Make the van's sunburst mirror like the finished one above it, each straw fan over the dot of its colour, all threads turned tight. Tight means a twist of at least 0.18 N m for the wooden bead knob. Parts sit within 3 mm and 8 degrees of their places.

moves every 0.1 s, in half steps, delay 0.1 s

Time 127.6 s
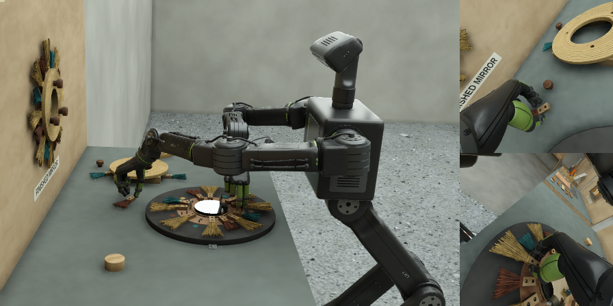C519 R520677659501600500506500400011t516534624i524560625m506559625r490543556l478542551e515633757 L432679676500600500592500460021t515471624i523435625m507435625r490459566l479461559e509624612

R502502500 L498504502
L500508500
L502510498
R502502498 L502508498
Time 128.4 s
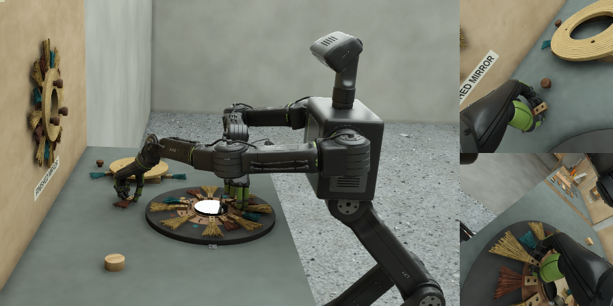C519 R520679659501600500506500400011t515534624i524560625m506559625r490543556l478542551e515635758 L432683676499600500592501461021t515471624i523435625m507435625r490459566l479461559e510626613

hold
R502498498 L502498498
hold
R502498498
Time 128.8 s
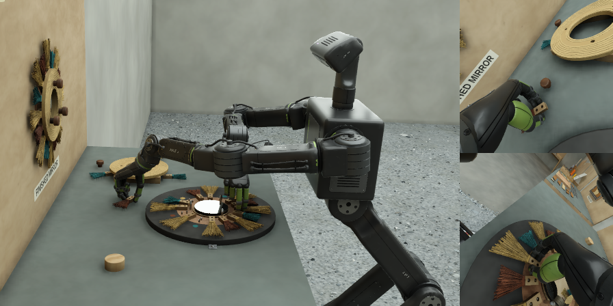C519 R520679659501600500506500400011t516533624i524560625m506559625r490543556l478542551e515635758 L432683677499600500592501460021t515471624i523435625m507435625r490459566l479461559e510626613

hold
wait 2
Rt500513496i499494498m500494497 Lt500495500i500505500m500505500
Rt500505499i500498499m500498499
Rt500499500i500501500m500501500 Lt500495500i500505500m500506500
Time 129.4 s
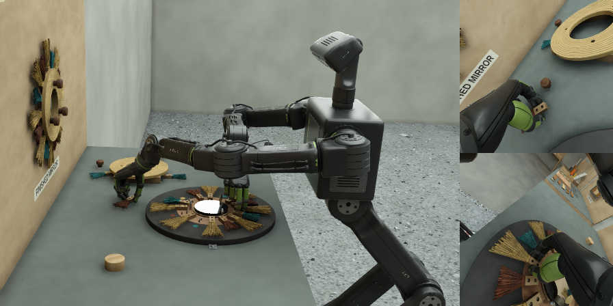C519 R520679659501600500506500400011t515533624i524560625m506559625r490543556l478542551e515635758 L432683677499600500592501460017t515469624i523437626m507438626r490459566l479461559e510626613

Rt500497500i500503500m500503500 Lt500499500i500503500m500503500
Ri500503500 Lt501493498i500503499m500503498r500500499
Lt501487496i499506498m499505497r500500497l500500498
R502498498i500499500 L502496498t502482494i499507497m499507496
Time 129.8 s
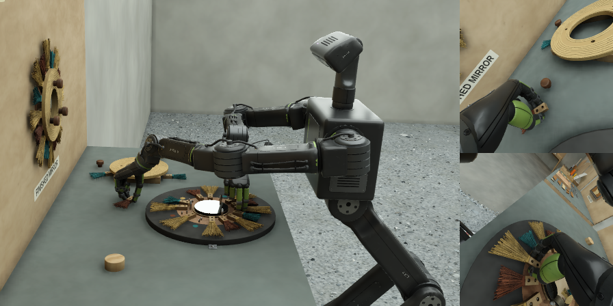C519 R520679659501600500506500400016t515530624i524563625m506560624r490543556l478542551e515635758 L432683677499600500592501460013t515468625i524440626m507440625r490459566l479461559e510626613

R502486498i500499500m500503501 L502486498r500500497l501500497
R502472500 L504470499t502483494i499508497m500508496r500500497
R497450508500504500500m500502500r500499501l500500501 L513446494500502500500l501499498
R491434521500512500500t500499500i500501500r500498504l501498503 L524428487500506500500r500500497l500500498
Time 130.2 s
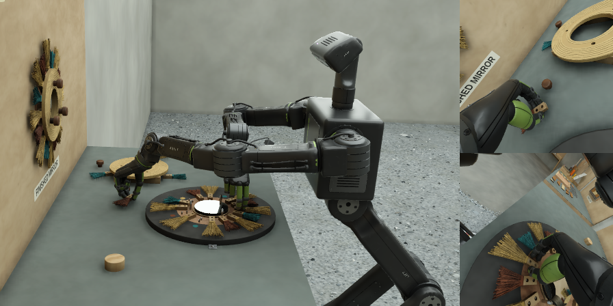C519 R520675660501600500506500400017t515530624i524562625m506563625r490543556l478542551e515632758 L432680677499600500592501460011t515466624i524440625m506440625r490460562l479461556e509623611

R478444544500526500500i500502501m500501500l501498505 L546428474500512500500
R465470566500540500500r500499507l500499503 L567442462500520500500t501484495i498509497m499508497r500500497l500500498e506466408
R452488589500552500500r500499505l500500502 L587466449500526500500
R445496604500562500500r500500504l500500502 L604486443500530498500r500499497l500499498
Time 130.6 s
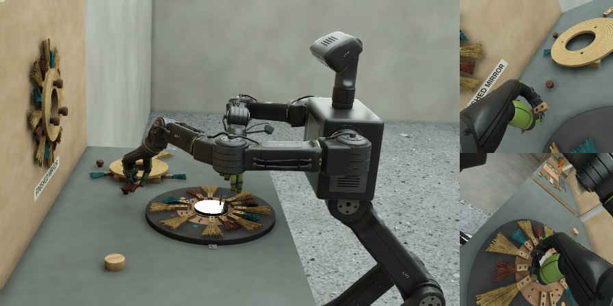C519 R513666671501600499483499402020t515529624i524564625m506564625r490541562l478540555e524627772 L443666670498600500587501450011t515466624i524440625m507440625r490460559l479460554e511617592

R440498611502566500500r500500502 L613498438500534498500
R438498611502566500500r500500502 L613500436500534498500
R438498611502566500500l500500502 L613500436500534498500t502483494r499499499l500499499e551498400
R437498613502566500500 L613500438500534498500
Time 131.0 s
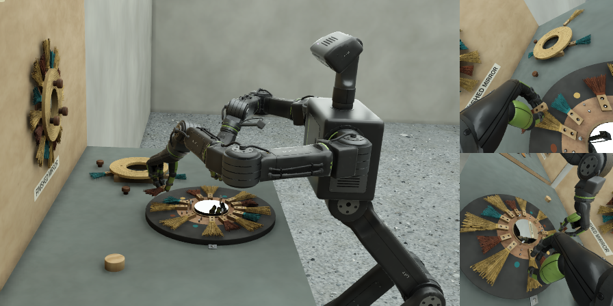C519 R500666696501600499438500421020t515529624i524564626m506564625r490541565l478540557e543624787 L466666657498600501573502431011t515466624i523440625m506440625r490459557l479459552e520617568

R437498613502566500500r500500501 L613502438498534498500
R439498613500568500500l501500501 L610502439498532498500r500498499
R439498613500568502500 L598500446500530498500
R438498611502566502500e525488511 L582500454500526498500
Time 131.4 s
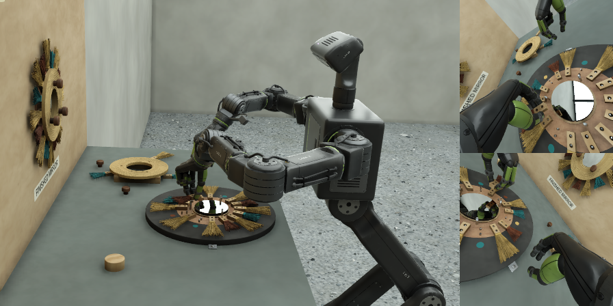C519 R487666721501600499408500461020t515529624i524564626m506564625r490540566l478540559e555622793 L489666644498600500554501416011t515466624i523440625m506440625r490457556l478459551e534618551

R438498611502566500500 L559500467500518498500
R437496613502566500500 L537500480500510498500
R437498613502566500500 L517500492500506498500
R438498609502566500500 L506498497
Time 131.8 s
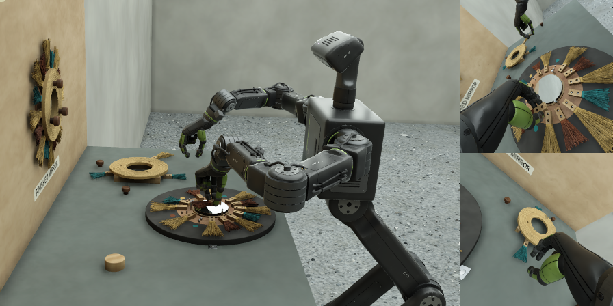C519 R474666746500600500400500510020t515529624i524564626m506564625r490540566l479540559e555621793 L500666638499600500544501410011t515466624i523440625m506440625r490457556l478459551e540619546

R446498596500558500500
R456498579500548500500
R471500555502534500500
R482504532502520500500
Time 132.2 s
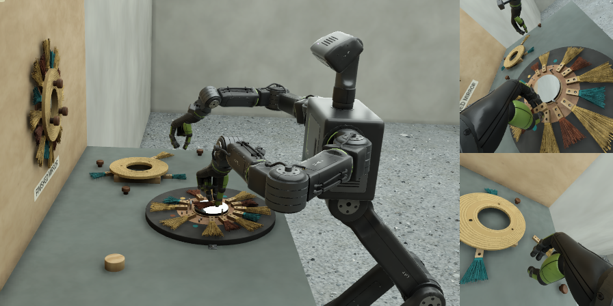C519 R463666766501600499413501549020t515529624i524564626m506564625r490540566l479540559e551622791 L500666638499600500543501410011t515466624i523440625m506440625r490457556l478459551e541619545

R492504513502510500500
hold
hold
hold
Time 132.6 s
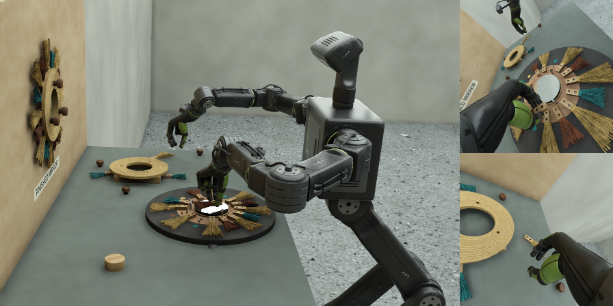C519 R461667769501600500416500554020t515529624i524564626m506564625r490540566l479540559e550622791 L500666638499600500543501410011t515466624i523440625m506440625r490457556l478459551e541619545

B503498500
B513493500
B527487501
B538481501
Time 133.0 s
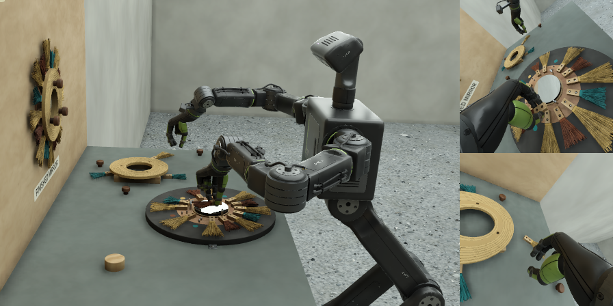C519 R459666770500600501416500554020t515529624i524564626m506564625r490540566l479540559e544622793 L498665639498600501543501410011t515466624i523440625m506440625r490457556l478459551e535619548

L487504504498500498500 B543479501
R494504503 B540480501
B529486501
B514493501
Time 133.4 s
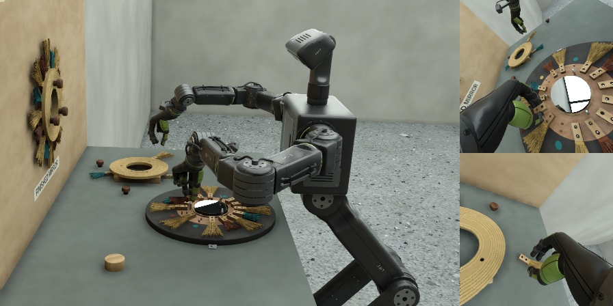C519 R438668778501600500416501554020t515529624i524564626m506564625r490540566l479540559e526622800 L477667647500600500544500410011t515466624i523440625m506440625r490457556l478459551e518618555

hold
hold
hold
hold
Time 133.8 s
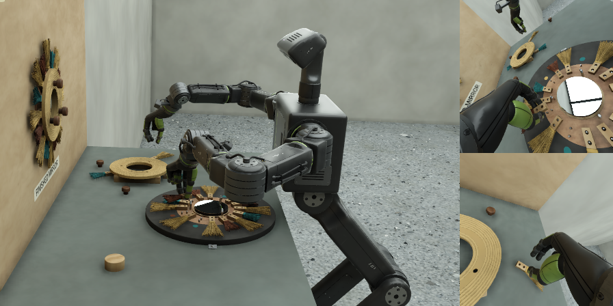C519 R439666777500600501416500554020t515529624i524564626m506564625r490540566l479540559e526622800 L478665647499600500544501410011t515466624i523440625m506440625r490457556l478459551e518618555

hold
hold
hold
hold
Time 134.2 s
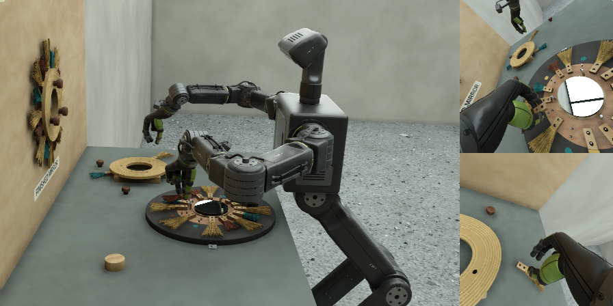C519 R437667778501600500416501554020t515529624i524564626m506564625r490540566l479540559e526622800 L477666647500600500544500410011t515466624i523440625m506440625r490457556l478459551e518618555

hold
R502494498
R500490500 L500498500
L500498502
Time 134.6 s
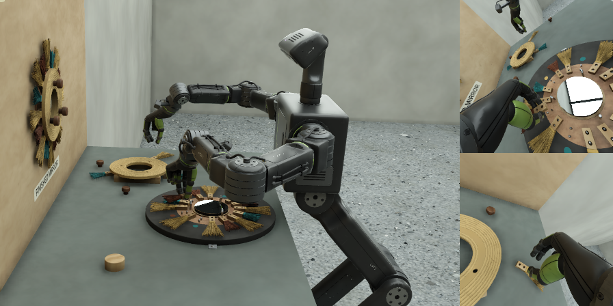C519 R437666778501600500416500554020t515529624i524564626m506564625r490540566l479540559e526622800 L477666647499600500544500410011t515466624i523440625m506440625r490457556l478459551e518618555

R504498501 L500502500
R504514501 L500524500
R504530501500502500500 L502544500
R502548500 L502544498
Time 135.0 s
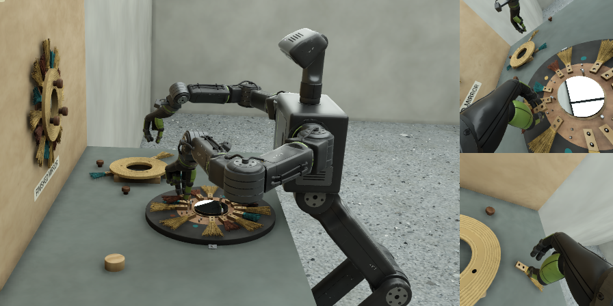C519 R437668778501600500416500554020t515529624i524564626m506564625r490540566l479540559e526623800 L477669648499600500544500410011t515466624i523440625m506440625r490457556l478459551e517621556

R502554500 L500530498
R502546498 L502516498
R502530498 L502508498
R502516498
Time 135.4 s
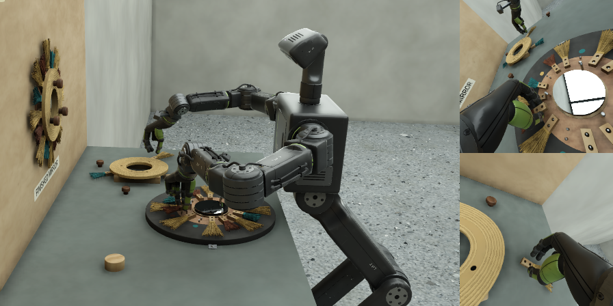C519 R437679778501600500416501554020t515529624i524564626m506564625r490540566l479540559e526625800 L477676648499600500544500410011t515466624i523440625m506440625r490457556l478459551e517623556

R502506498
hold
hold
hold
R500500498 L502500500502500498500
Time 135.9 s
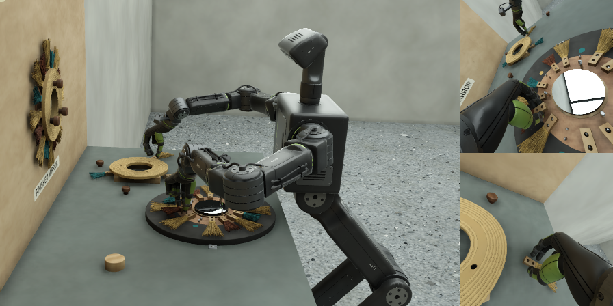C519 R438681779501600500416501554020t515529624i524564626m506564625r490540566l479540559e526626800 L476676648499600500544500410011t515466624i523440625m506440625r490457556l478459551e517623556

R498502500502502500500
R498506500 L502500500
R500508498 L502500500
R502510498 L502502500
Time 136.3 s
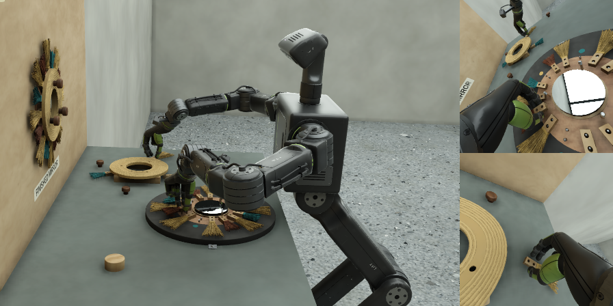C519 R437682779501600501417500555020t515529624i524564626m506564625r490540566l479540559e525626800 L476676648500600501544501410011t515466624i523440625m506440625r490457556l478459551e517624556

R502510498 L502506498500502500500
R502508498 L502508498t501483494
L502510498
R502498498 L502508498
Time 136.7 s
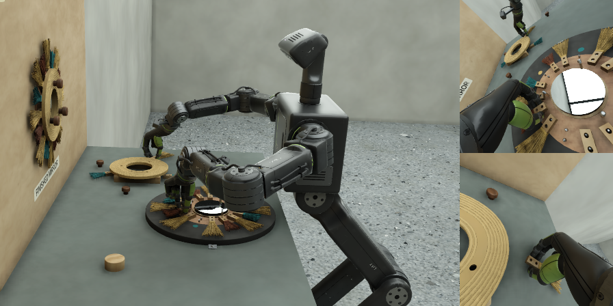C519 R437685779501600501417500555020t515529624i524564626m506564625r490540566l479540559e525627799 L476679648500600501543501410011t515466624i523440625m506440625r490457556l478459551e517625556

L502504498
hold
hold
Rt500504500i500494500m500495500 Lt501492498i500504499m500504499
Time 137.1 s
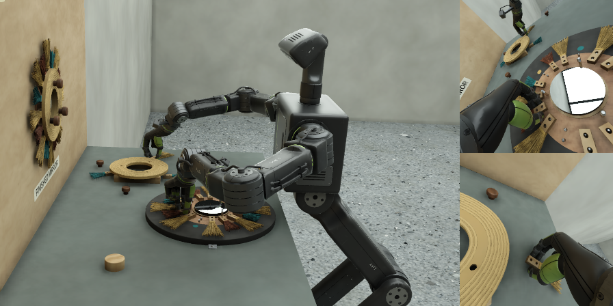C519 R437684779501600501417500555020t515529624i524564626m506564625r490540566l479540559e525627799 L476679648500600501543501410011t515466624i523440625m506440625r490457556l478459551e517625556

Lt501500500i500501500m500501500
Rt500504500i500494500m500495500 Lt500502500i500498500m500498500
Rt500501500i500498500m500499500 Lt500503500i500496500m500496500
Rt500507498i499497499m500498499r500500499
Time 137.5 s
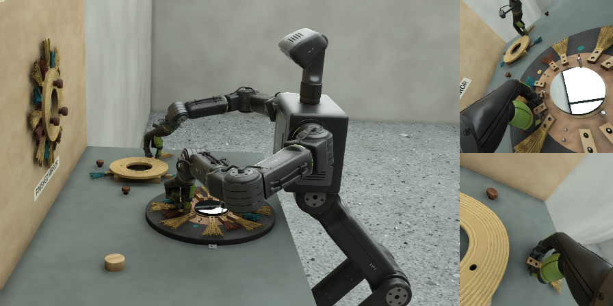C519 R437684779501600501417500555014t515531625i524559626m506560626r490540566l479540559e525627799 L476679648500600501543501410016t515469624i523438625m506439625r490457556l478459551e517625556

Rt501514495i499494497m500495497r500500497l500500497 Li500498500m500497500
Rt502518494i498492496m500493496
Rt502516495r500500497 Lm500498500
R502490498i498491497m499492497r500500497l501501498 L502492500
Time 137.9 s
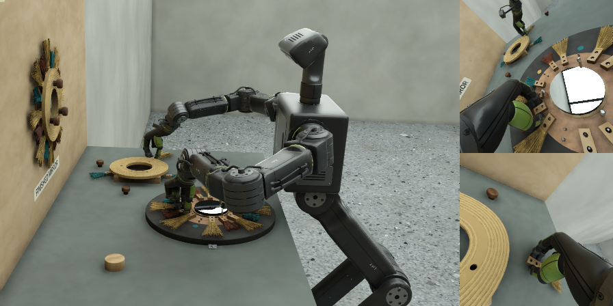C519 R437684779501600501417500555011t515533624i524559625m507560625r490540563l479540557e525627799 L477679648500600501543501410018t515470624i523437625m506437625r490457556l478459551e517625556

R502478498t502516495r500500497l501501498 L502480500
R505456495500498500500r500500497l501501498 L501458494m500499500r500501502l500500502
R508434483500494500500r500500497l500500498 L500436482t500501500r500502504
R517426464500488500500 L497438459i500499500r500504505l501502505
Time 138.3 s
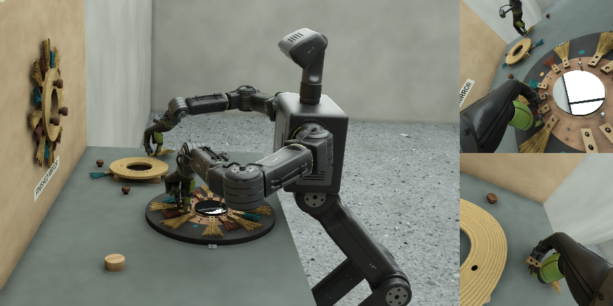C519 R438676777501600501416500554011t515533624i523559625m506560625r490540560l479541554e526625800 L476671647500600501543501410019t515470624i523436625m506435625r490458558l478459553e518622555

R526432441500478500500r500501497l500500498 L494462435r500502506l500501503
R535450420500468500500 L489484412r500500504l501503504e560486461
R541472401500462500500e502492502 L486494391r500499503l501501503
R547490391500458500500r499501499l500501499e496492499 L483496381r500500502
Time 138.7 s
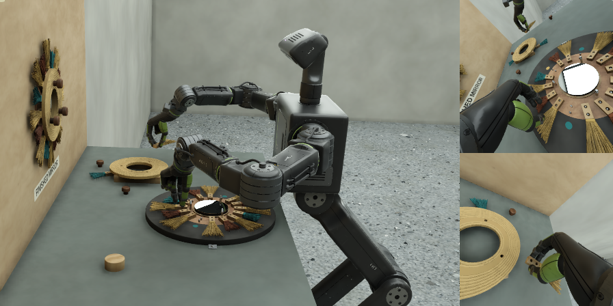C519 R444666761500600501406500534011t515533624i523559625m506560625r490541557l479541552e527623801 L474666629500600501543501410020t515471624i524436625m506435625r490459563l479461557e530618547

R549498387498456500500 L484494377r500500502l500500502
R549500389498456500500 L487490387r500500502
R547498389500458500500r500501499 L488482404l500500501
R547498389500458500500 L491480428
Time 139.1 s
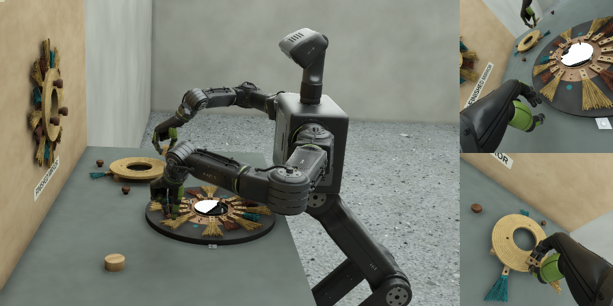C519 R454666737500600501400500502011t515533624i523559625m506560625r490542557l478542551e523623799 L470664605500600501543501410020t515471624i524436625m506435625r490459566l479461559e542618543

R547498391498456498500 L494484453498500502500
R547498391498456498500e452506469 L497490475
R549498391500456500500e446508463
R549498391500456500500e443510458 L502498500
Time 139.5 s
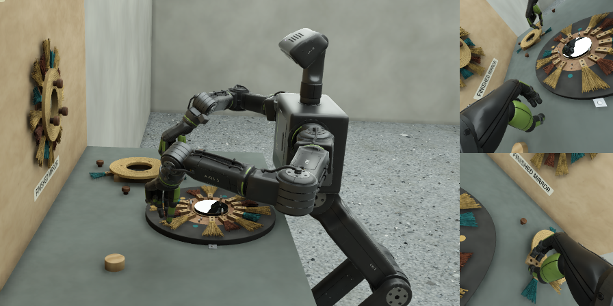C519 R465666710500600501406500466011t515533624i523559625m506560625r490542556l478542551e512625792 L469662598499600501543501410020t515471624i524436625m506435625r490459566l479461559e544618542

R549500391498458500500e440512448 L504498503500500500500
R547500389498458500500e437510441
R549498389500456500500 L502498500
R546498399500460500500
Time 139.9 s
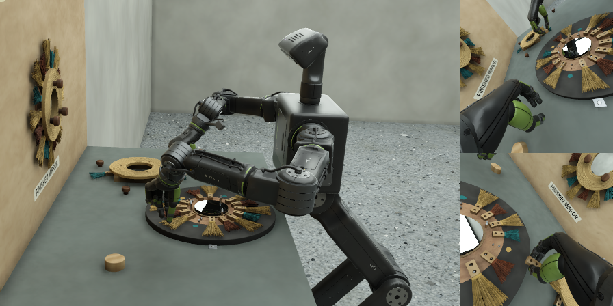C519 R473666688500600501419501441011t515533624i523559625m506560625r490542556l478542551e498628779 L469662598500600501543501410020t515471624i524436625m506435625r490459566l479461559e545618542

R540500414498466500500
R529516435498474500500
R519540460498482500500
R511550481
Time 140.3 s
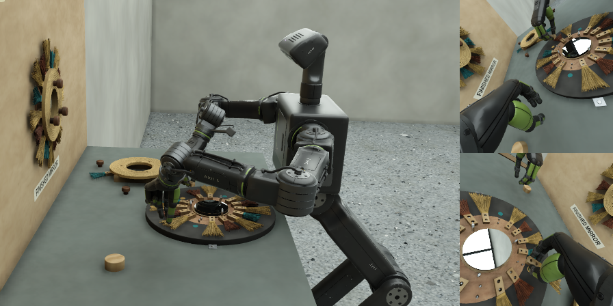C519 R479670673500600500433501426011t515533624i523559625m506560625r490542556l478542551e491632768 L469662597500600501543501410020t515471624i524436625m506435625r490459566l479461559e545618542

R505540495500498500500
R502524500
R502510502
R500502502
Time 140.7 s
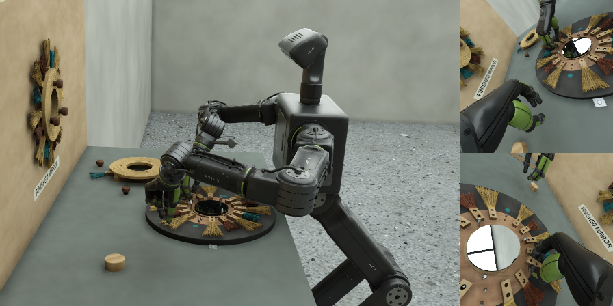C519 R480676672501600500434501425011t515533624i523559625m506560625r490542556l478542551e492636767 L469662598500600501543501410020t515471624i524436625m506435625r490459566l479461559e545618542

hold
R502500502
hold
hold
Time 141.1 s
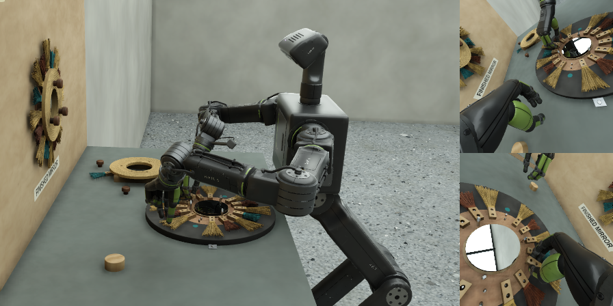C519 R480677672501600500434501425011t515533624i523559625m506560625r490542556l478542551e492636767 L469662598500600501543501410020t515471624i524436625m506435625r490459566l479461559e545618542

hold
hold
R501498506 L501496506
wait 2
L502498502
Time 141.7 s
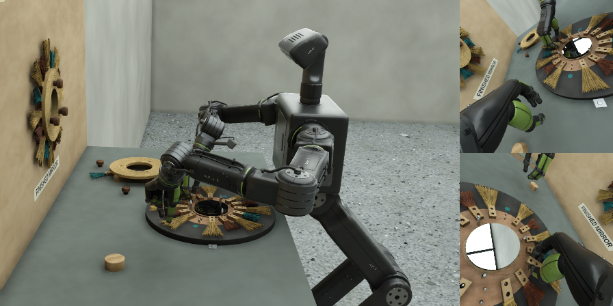C519 R480677673501600500434501425011t515533624i523559625m506560625r490542556l478542551e492636767 L469662598500600501543501410020t515471624i524436625m506435625r490459566l479461559e544618542

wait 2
R502500500500498500500
R504500499t501516495
R504502499498498500500
R502504500
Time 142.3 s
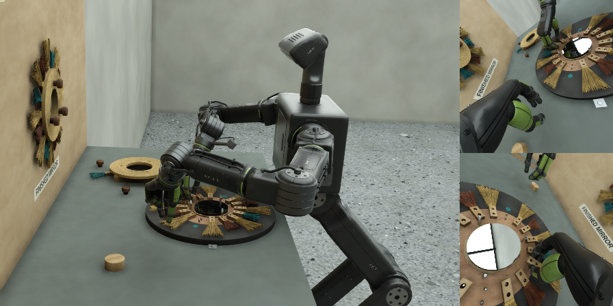C519 R480677672501600500435500424011t515533624i523559625m506560625r490542556l478542551e492636767 L469662598500600501543501410020t515471624i524436625m506435625r490459566l479461559e544618542

R502506502
R502508502
R502510502
R502510502
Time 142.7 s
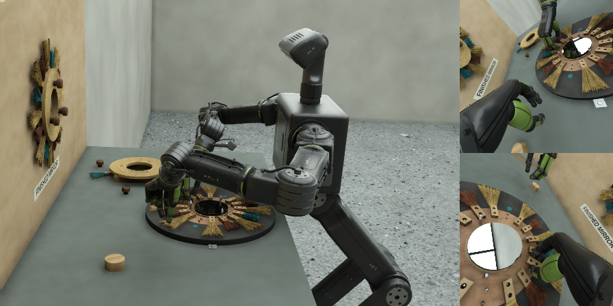C519 R480679672501600500435500424011t515533624i523559625m506559625r490542556l478542551e493638767 L469662598500600501543501410020t515471624i524436625m506435625r490459566l479461559e544618542

R502504502
R502502502
hold
R502498502500500500500
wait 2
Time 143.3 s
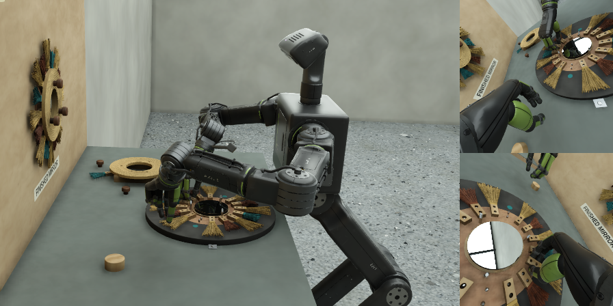C519 R480680672500600500435500424011t515533624i523559625m506559625r490542556l478542551e493638768 L469662598500600501543501410020t515471624i524436625m506435625r490459566l479461559e544618542

hold
Ri499492498
hold
Rt501515495i499493498m500493497 Lt500503500i500497500m500498500
Rt500507498i499497499m500497499 Lt500515500i500485500m500486500
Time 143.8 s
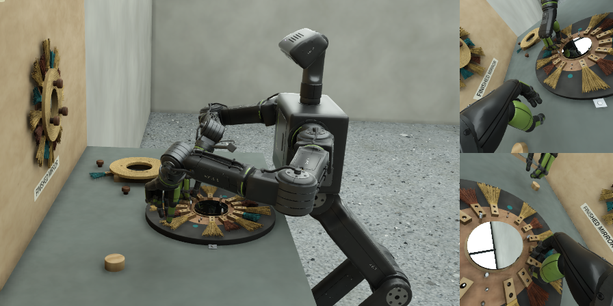C519 R480680672500600500435500424011t515533624i524559626m506559625r490542556l478542551e493638768 L469662598500600501543501410021t515471624i524435625m506435625r490459566l479461559e544618542

Rt500499500i500501500m500501500 Lt500524500i500478500m500477500
Rt500497500i500503500m500503500 Li500480500
Rt500497500i500504500m500504500
Rm500503500
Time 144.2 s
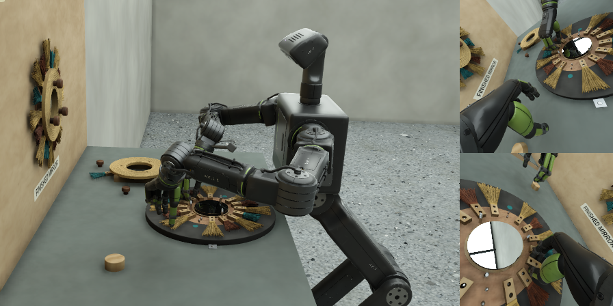C519 R480680672501600500435500424016t515530624i524561626m506562625r490542556l478542551e493638768 L469662598500600501543501410066t514494624i524413625m506413625r490459566l479461559e544618542

Ri500502500
Ri500502500
Ri500502500
R500490502 L499498510
R500476502i500503500 L495498522
R499454510r500500501l500500501 L488500547500502500500
